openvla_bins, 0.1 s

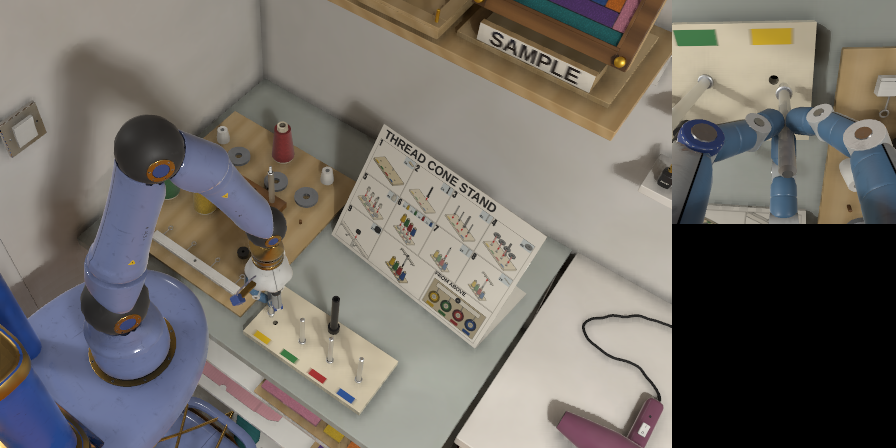R -133 151 1535, -4 58 81, -39 -76 52, 4, tips 0 -9 146, 9 5 146, -9 5 146. Base. Camera 1439, 4 -59 -80

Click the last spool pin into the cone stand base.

128 128 128 128 128 128 0 128 128 128 128 128 128 128 128 128 128 128 128
